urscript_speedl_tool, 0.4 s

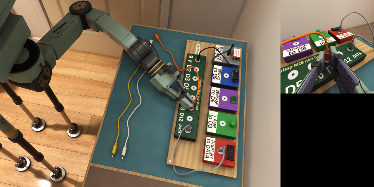R 160 867 444, 69 38 -62, -66 -1 -75, 11. Base. Camera 1786, -1 88 48, 100 1 0

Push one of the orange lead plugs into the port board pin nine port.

speedl(in_tool([0.006, 0.000, -0.003, 0.00, 0.01, 0.00]), a=5)
rq_move(211)
set_base([0.000, 0.000, 0.000])
